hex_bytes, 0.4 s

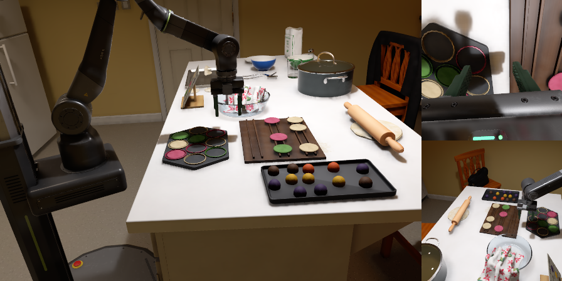R 31 414 1115, -1 100 0, 100 1 -3, 68. Base. Camera 503, -3 42 91, 100 7 0

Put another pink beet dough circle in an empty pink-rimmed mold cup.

9A8C078227F07FE7FF624800800800
